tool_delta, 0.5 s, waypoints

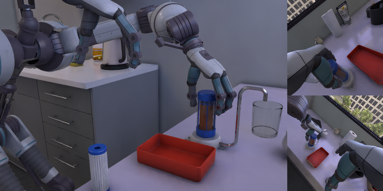R -87 76 581, 0 100 0, 94 0 -34, 119, tips 21 -14 152, 30 130 154, 6 130 155. L 180 239 709, 1 100 0, -65 0 76, 73, tips 21 -11 153, 29 -105 155, 6 -104 154. Camera 367, -1 28 96, 100 2 0

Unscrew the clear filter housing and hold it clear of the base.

R500500500500500500500 L498499501501502579495t500496500i500503500m500503500
